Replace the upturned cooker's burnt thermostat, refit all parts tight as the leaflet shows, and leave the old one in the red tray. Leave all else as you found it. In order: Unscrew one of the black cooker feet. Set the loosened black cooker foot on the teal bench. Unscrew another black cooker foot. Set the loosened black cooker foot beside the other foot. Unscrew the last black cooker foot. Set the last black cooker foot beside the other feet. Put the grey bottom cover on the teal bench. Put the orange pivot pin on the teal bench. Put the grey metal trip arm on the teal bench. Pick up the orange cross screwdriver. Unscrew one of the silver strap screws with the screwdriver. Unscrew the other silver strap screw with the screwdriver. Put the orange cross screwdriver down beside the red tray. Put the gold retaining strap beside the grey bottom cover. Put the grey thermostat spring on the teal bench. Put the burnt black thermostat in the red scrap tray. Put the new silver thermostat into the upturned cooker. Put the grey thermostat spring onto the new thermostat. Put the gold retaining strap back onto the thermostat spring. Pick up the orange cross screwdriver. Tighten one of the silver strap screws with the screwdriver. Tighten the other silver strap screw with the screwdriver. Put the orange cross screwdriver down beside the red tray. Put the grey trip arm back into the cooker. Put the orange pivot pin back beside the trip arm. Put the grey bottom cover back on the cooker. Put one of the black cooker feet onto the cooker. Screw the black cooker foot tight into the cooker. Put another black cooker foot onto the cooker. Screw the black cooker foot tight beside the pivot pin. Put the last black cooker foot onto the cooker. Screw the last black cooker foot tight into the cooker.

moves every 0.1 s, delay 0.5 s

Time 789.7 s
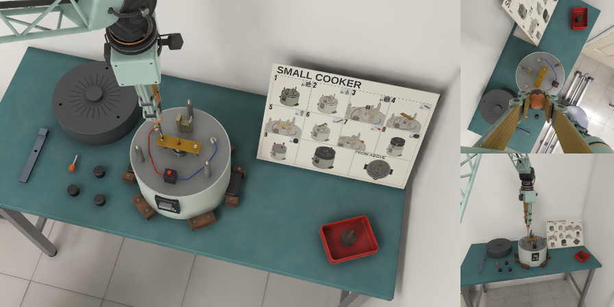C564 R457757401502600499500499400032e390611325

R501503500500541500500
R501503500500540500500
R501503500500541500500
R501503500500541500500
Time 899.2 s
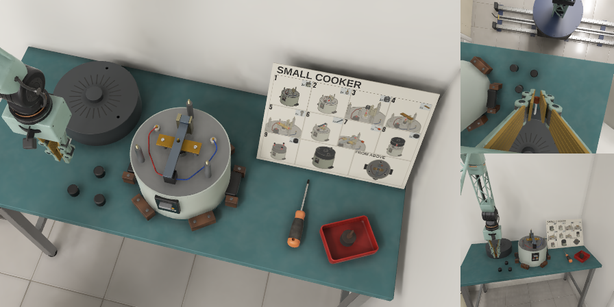C564 R391817401500600501403500522014e372627358

R542462504499487499500
R546468504500479499500
R549472504500473499500
R552477504500470499500
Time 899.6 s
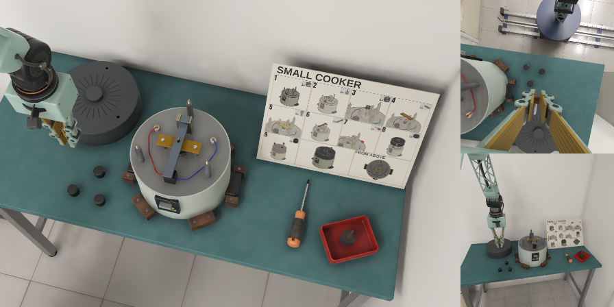C564 R401796402500600501403499522014e372615343

R554481504499470499500
R555486505500470498500
R556490505500470498500
R557493504500470498500
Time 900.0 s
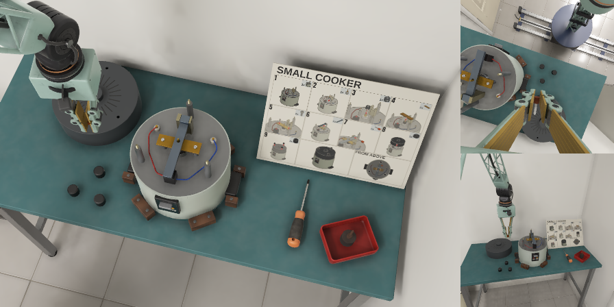C564 R419780403499600501400499499014e376610334

R558496505500470498500
R558498505501470498500
R558501505501470498500
R557506504501470498500
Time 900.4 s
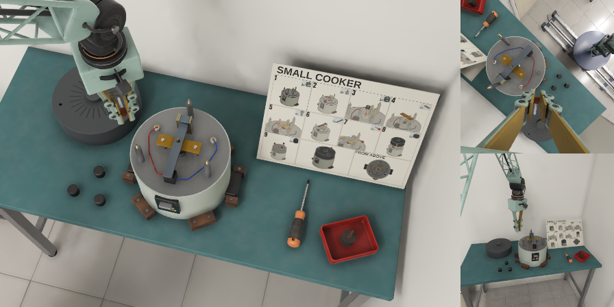C564 R441772405498600500410499456014e386613331

R555511504501471498500
R548522503501476497500
R537532503500482497500
R521537502500490497500
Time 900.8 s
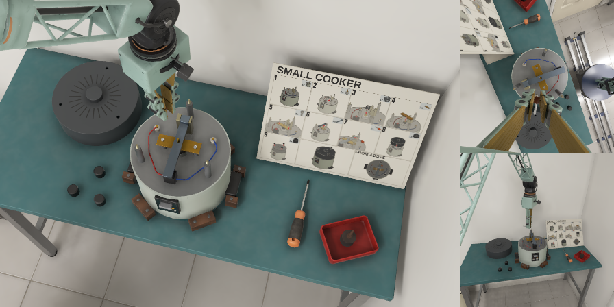C564 R465770407498600500438499422014e399620333

R508535501
R501530500
R500525501
R499514501
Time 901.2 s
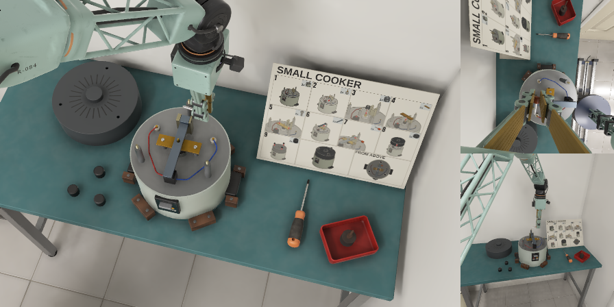C564 R486776408498600500472499404014e413632336

R499505500
hold
hold
hold
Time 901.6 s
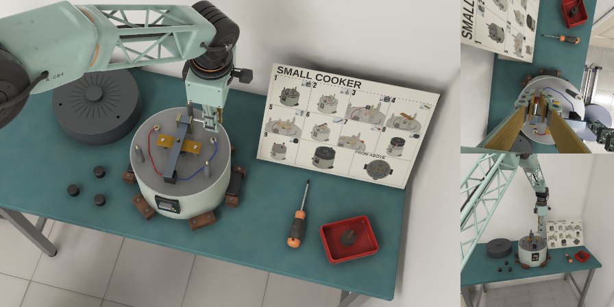C564 R490790409500600499477499403014e419640340

hold
hold
R499500500
R498500501
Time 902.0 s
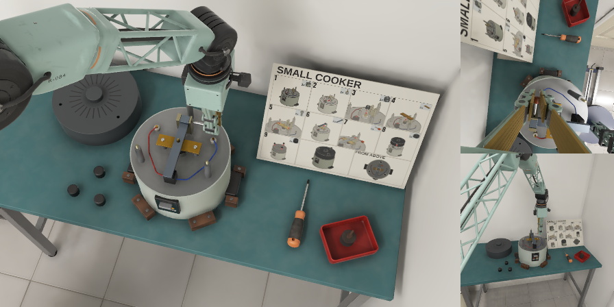C564 R490792409501600500477500403014e419641341

R496500501
R494500501
R493500501
R493500502
R492500502
R490500502
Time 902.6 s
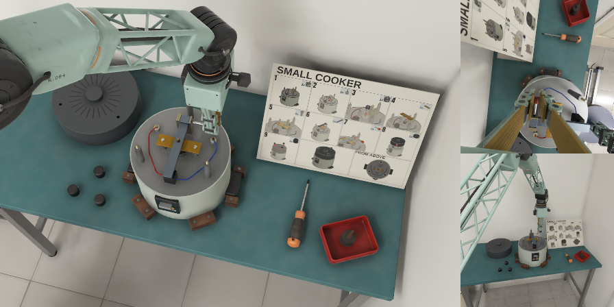C564 R489792409501600500477500403014e419641341

R490500502
R490500502
R490500502
R491500502
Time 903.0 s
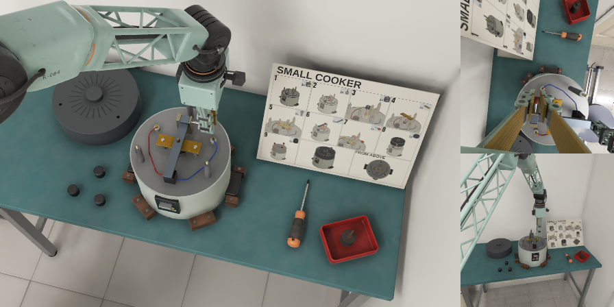C564 R486792410501600499477500403014e418640342

R494500501
R498500500500500501500
R499500500
hold
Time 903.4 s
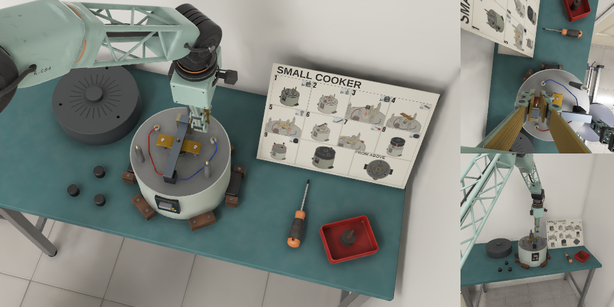C564 R482792411501600500477500403014e415639342

R499500500500500500515
hold
hold
hold
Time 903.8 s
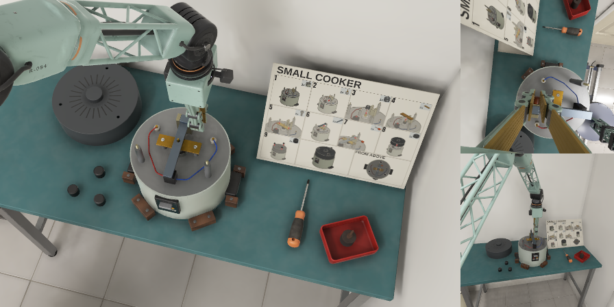C564 R481792411501600500477500403014e414638343

hold
hold
hold
hold
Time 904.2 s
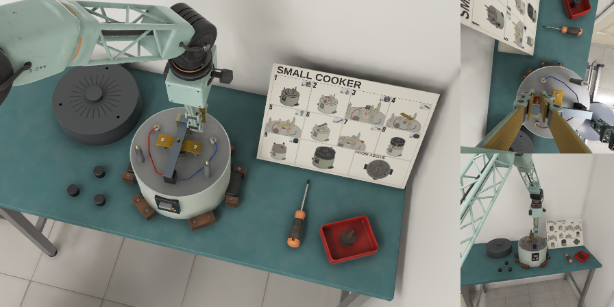C564 R480792411501600500477500403023e414638342

R500491500
R500481500
R500470500
R498467501500498500500
R487469507500492500500
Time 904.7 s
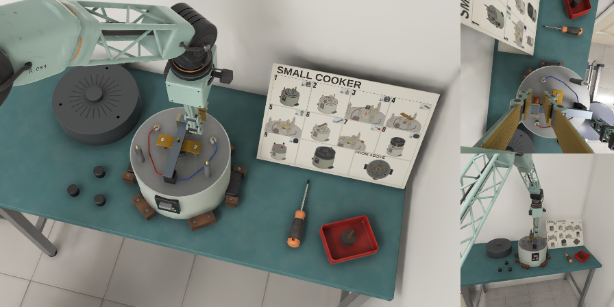C564 R480792411501600500477500403029e414638342

R474474514499484500537
R461484521499477501500
R454494525499472501500
R451500527499470500500
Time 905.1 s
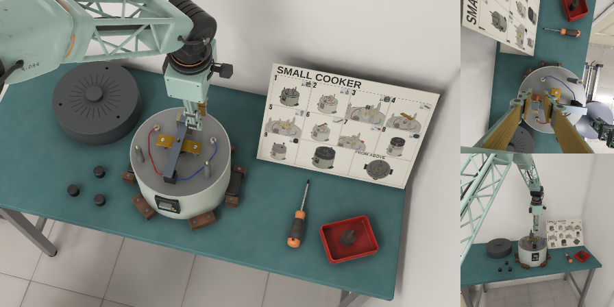C564 R480785411501600500477500403029e412634340

R451502527500469500500
R451504526500469501500
R451506526500470502500
R451509526500470502500
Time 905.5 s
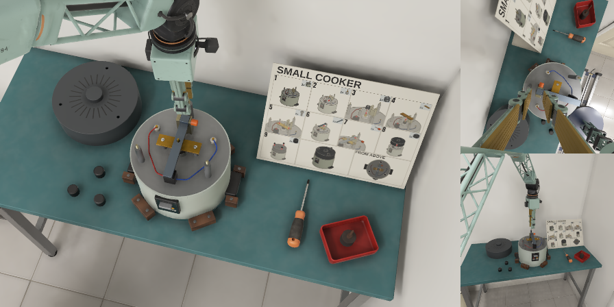C564 R470774417501600500498500400040e404628340

R452511525500470501500
R453515525500470501500
R454519525501470502500
R457523524501470502500
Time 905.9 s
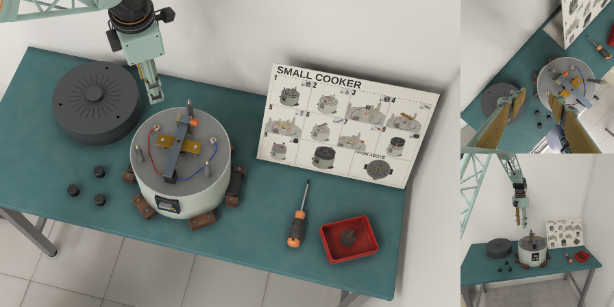C564 R450774428502600500543499410066e392626346

R459527522501471501500
R462534521501479501500
R467541518501488501500
R475547514501495501500
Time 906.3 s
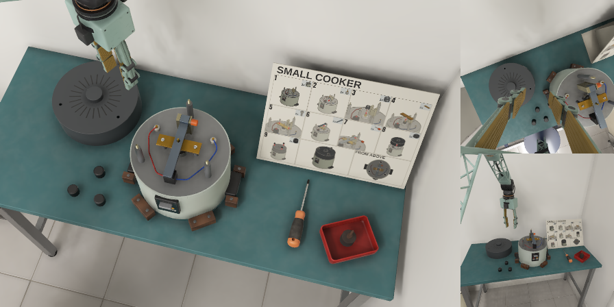C564 R429779439502600499578498438066e382627354

R482549510
R490545505
R495536502
R499521500
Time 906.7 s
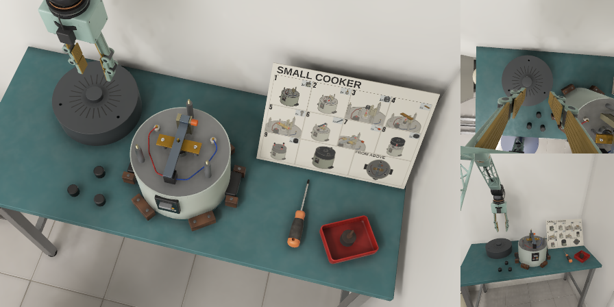C564 R411791449501600499596499473066e375633364

hold
hold
hold
hold
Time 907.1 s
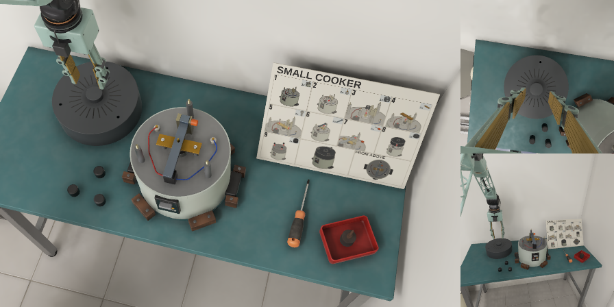C564 R403810453501600499598499478066e373644374

hold
hold
R500504500
R500510500
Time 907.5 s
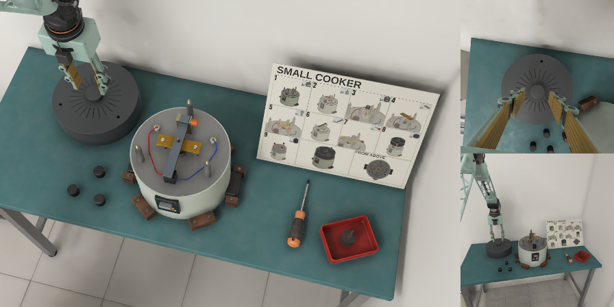C564 R403816453500600500597500478066e374647376

R500520501
R500526501
R500523500
R500514499
R500504500
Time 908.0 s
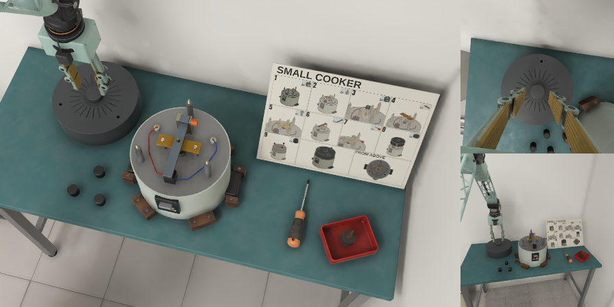C564 R403817453500600500597500477066e374647376

hold
hold
R500500500500500500460
R500500500500500500460
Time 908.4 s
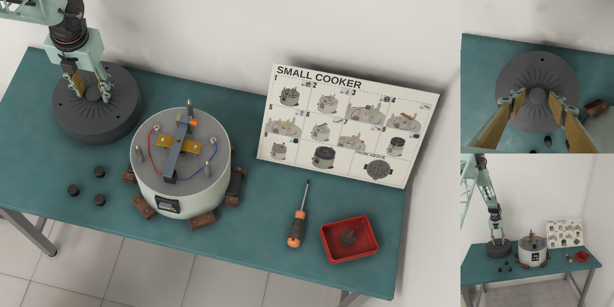C564 R403826453500600500597500477066e375653380

R500500500500500500460
R500500500500500500460
R500500500500500500490
R500500500500500500490
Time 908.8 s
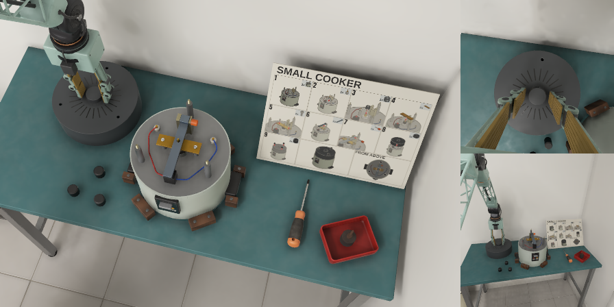C564 R403827453500600500597500477066e375654380

R500500500500500500490
hold
hold
hold
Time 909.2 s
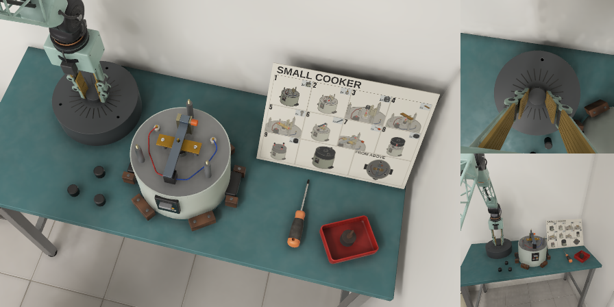C564 R403827453500600500597500477047e375654380

hold
R500480499
R500459499
R501443498
R503442498
R505442496
R507440495
R509442494
R511443492
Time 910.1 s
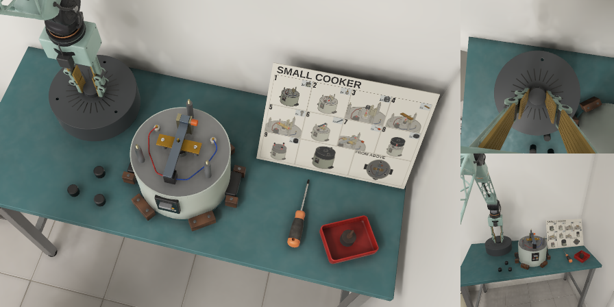C564 R403816453500600501597500477046e374648377

R514444488
R518446485
R523450482
R528454479
